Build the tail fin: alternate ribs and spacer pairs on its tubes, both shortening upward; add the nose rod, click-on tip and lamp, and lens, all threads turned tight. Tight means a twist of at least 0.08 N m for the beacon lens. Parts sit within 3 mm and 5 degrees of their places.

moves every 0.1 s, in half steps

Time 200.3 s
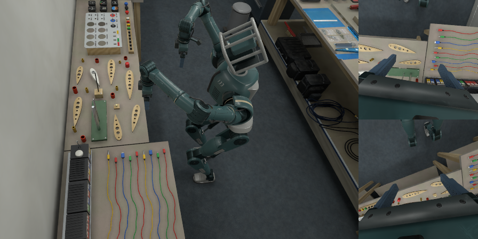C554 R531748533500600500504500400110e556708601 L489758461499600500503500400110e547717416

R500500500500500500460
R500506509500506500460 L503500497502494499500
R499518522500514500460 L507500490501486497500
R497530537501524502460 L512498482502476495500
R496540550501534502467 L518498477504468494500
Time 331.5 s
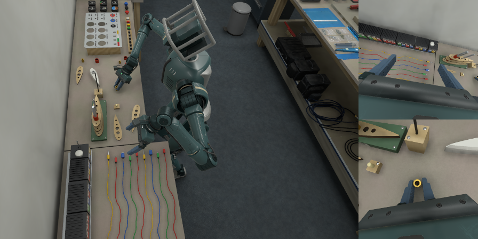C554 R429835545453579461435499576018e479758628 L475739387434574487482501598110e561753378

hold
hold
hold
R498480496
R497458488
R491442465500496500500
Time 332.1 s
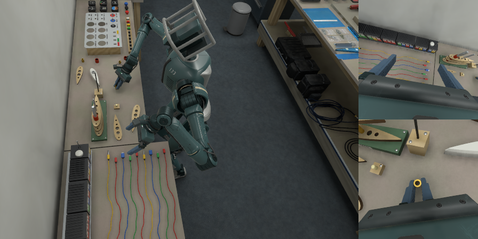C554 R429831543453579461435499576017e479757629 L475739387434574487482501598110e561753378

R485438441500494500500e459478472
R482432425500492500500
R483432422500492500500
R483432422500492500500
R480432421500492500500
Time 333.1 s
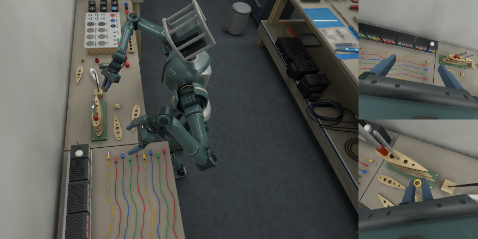C554 R420795504459579454425499566017e455742602 L475739387434574487482501598110e560753378

R481432423500494500500
R481434423500494500500e476460427
R483434422500492500500
R483434422499492503500
R482442427499492503500
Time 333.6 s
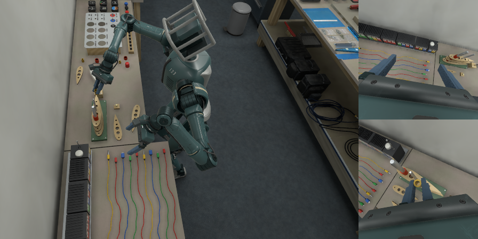C554 R415778483462579452420499560017e449733583 L475739387434574487482501598110e561753378

R487472447500492500500
R492504468500492500500
R496512486
R498506496
hold
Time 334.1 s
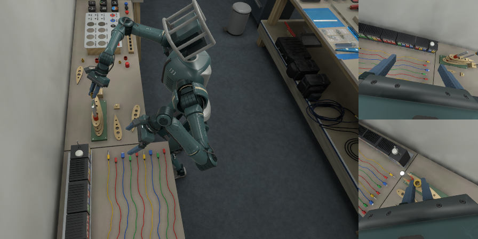C554 R413775475465579450417499556017e447733575 L475739387434574487482501598110e560753378

hold
R500510500
R500518500
R500524500
R500528500
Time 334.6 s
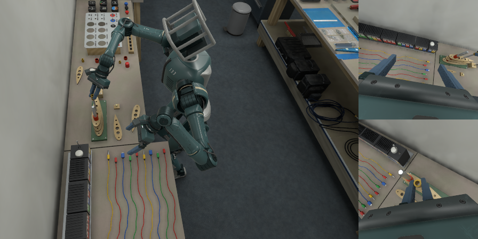C554 R413779475465579450417499556017e447735575 L475739387434574487482501598110e560753378

R500542500
R500554500
R500570500
R501580502
R500576500e498536495
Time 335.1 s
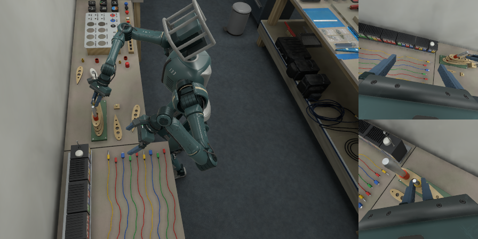C554 R413796475465579450417499556017e446743575 L475739387434574487482501598110e561753378

R500562500e498526496
R500542500
R500524500
hold
hold
hold
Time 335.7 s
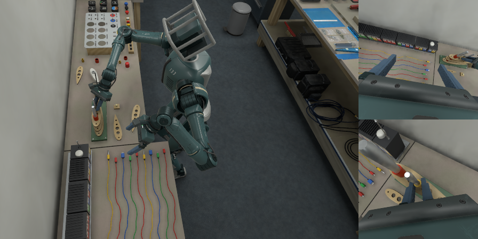C554 R413804475464579450417499556017e446747574 L475739387434574487482501598110e560753378

R500500500500500500515 L499516518498508496460
R503498501 L498534538499518492460
R508482512 L496552559497528488460
R514464527500504500500 L495560572496534486464
R526458552500512500500 L497566580495536485500
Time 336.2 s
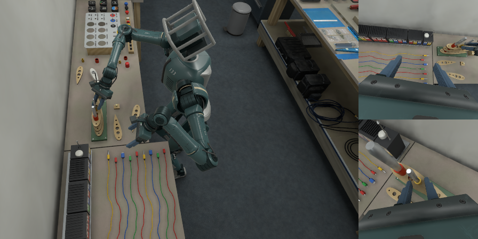C554 R414800478464579450418499557032e447745577 L474748398438579497500504600078e561754378

R533462577498518501500 L497568580495536485500
R527470595498520501500e524476588 L496566579497536484500
R519476601500518500500 L496564579497536484500
R514480605500518500500 L496566579497536484500
R514480605500518500500 L497566576496536486500
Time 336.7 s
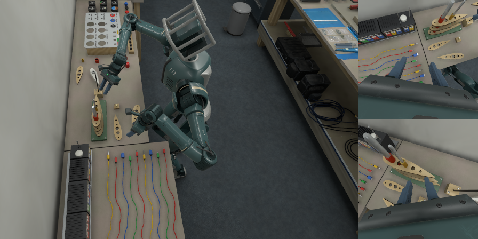C554 R421792502455578456429499570032e453741599 L472766419452587512533505594060e558749377

R515478607500518500500 L499566575496536486500
R514478605500518500500e559490583 L499564575496536486500
R513478606499518503500e569494585 L497564576495536485500
R513480606501518502500e575498578 L498564573493536485500
R513480608500518500500e582502575 L498566573491538489500e410450510
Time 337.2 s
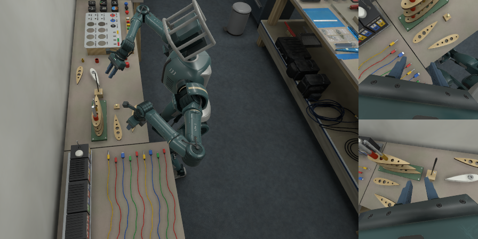C554 R425786530447577463441498581032e470739622 L471784439470593520563503577060e542737376

R514480605500518500500 L498566573490536492500e399450519
R514478605500518500500 L496562574488536492500
R514478605500518500500 L495564572488536492500
R513478606499518503500 L494562570489536494500
R514478605499518503500 L494564569487536495500
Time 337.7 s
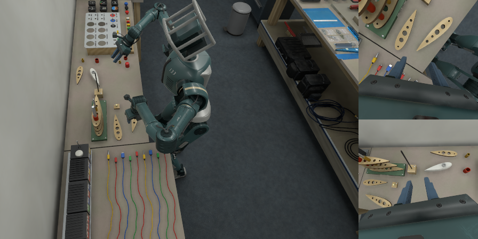C554 R429781558441576472456499590032e497743639 L470802459485597517586505551060e511727386

R514478605500518500500 L495562568487536495500
R514478605500520500500 L494562570486536493500e390506582
R514478604501518502500 L494562569486536493500e400512589
R514478605501518502500 L494562569487536495500e411522595
R516478605498518501500 L494562569487534495500
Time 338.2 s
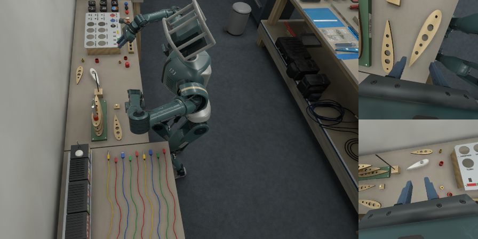C554 R433775586436575482471498596032e523750644 L468819478495600507598504519060e483730408

R516480598498518501500e567530494 L495560566487534495500
R512484580501514502500 L496548554489528496500
R508488556500510500500 L495534537494520496500
R504494529 L497518519497510499500
hold
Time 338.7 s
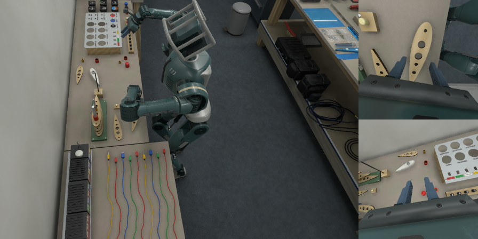C554 R436771604435575488482500598032e535755643 L467830491499600499600501497060e472737426

R498500501
L499500498500500500500
R500500500
hold
L500502500
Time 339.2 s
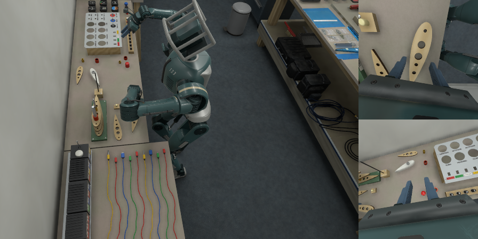C554 R436771605435575488482499598032e535755643 L467831490499600499600501497060e472737426

L499514503
L498528505
L498530505
L499524503500502500500
L500520500
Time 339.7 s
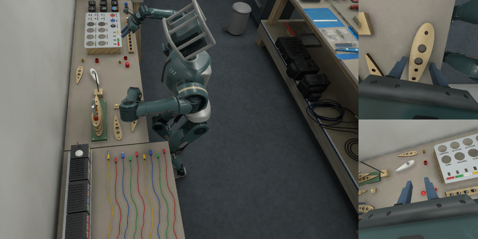C554 R436771605435575488482499598032e535755643 L466837491499600499600501496060e471741428

L500516500
hold
L500502500
L500500500501500502473
hold
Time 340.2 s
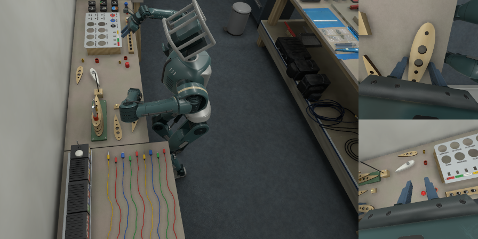C554 R436771604435575488482499598032e535755643 L466838491499600500600501496051e470743428

hold
hold
hold
hold
L497478499500496500500
L497458499500492500500
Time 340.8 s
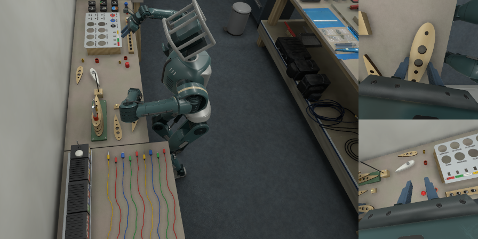C554 R436771604435575488482499598032e535755643 L466837491498600500600502497045e471742428

L492452497500482500500
L489458494499470498500
L484462494499464498500e507474490
L484462494500462500500e507472492
L486460493500462500500
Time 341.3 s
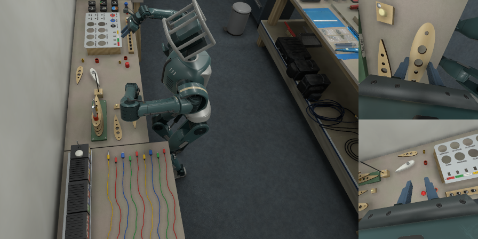C554 R436771604435575488482499598032e535755643 L463825490499600499597501523045e473735425

L486460493500462500500
L484460494500462500500
L484462494500462500500
L486462493500460500500
L485460491500462500500
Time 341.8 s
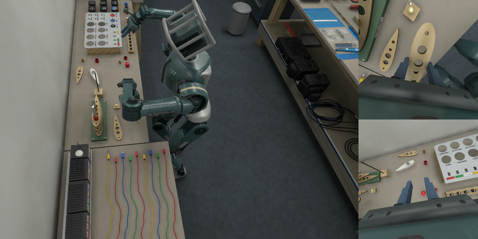C554 R436771605435575488482499598032e535755643 L459815488499600500583501556045e475729421

L483460492500462500500
L484462494500462500500
L486462493500462500500
L486460493500462500500
L484460494500462500500
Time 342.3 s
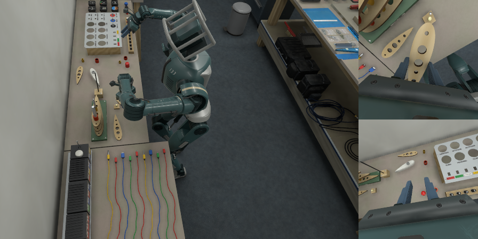C554 R436771604435575488482499598032e535755643 L455804486499600500558501582045e478723419

L484460494500462500500e511472500
L484460494500462500500
L485460491500462500500
L485462491500462500500
L484462494500462500500
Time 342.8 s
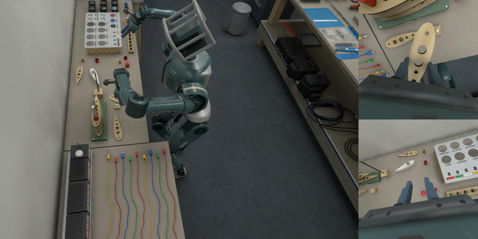C554 R436771604435575488482499598032e535755643 L451793484499600500526500597045e481717418

L484460494499462498500
L486460493499462498500
L486460493500462500500
L486464493500466500500
L489478496500478500500
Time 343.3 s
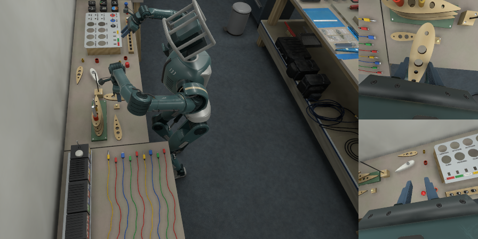C554 R436771604435575488482499598032e535755643 L448783482499600500491500600045e484712418

hold
hold
hold
hold
L495484498500484500500
L489466494500468500500
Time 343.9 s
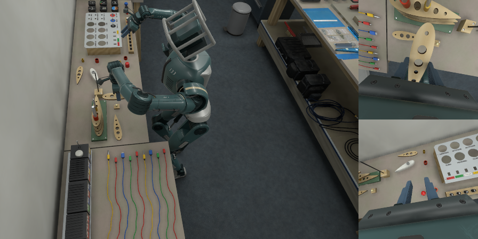C554 R436771604435575488482499598032e535755643 L446779482499600500479500598045e484711418

L486458493500462500500
L486460493498462501500
L484462494500462500500
L484464494500462500500
L481468491500462500500e509478509
